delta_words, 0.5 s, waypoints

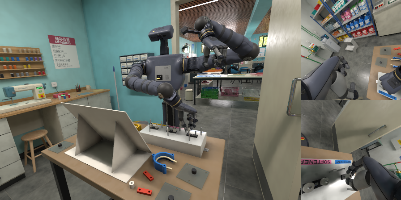R 166 311 628, 6 98 -20, 94 1 33, 10, tips 15 34 124, 24 58 126, 6 59 125, -10 43 56, -22 42 51. L 261 31 608, -1 100 0, -22 0 98, 29, tips 16 -16 107, 16 -77 108, 6 -44 74, -10 -40 66, -21 -39 59. Base. Camera 415, -2 25 97, 100 7 0

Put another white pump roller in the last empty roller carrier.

R right 1 down 12 close 10t500508498i499495498m500497499r500500500l500500500 L right 0 open 1t501500500i499500500m500500500r500499499l500500500 B500500500
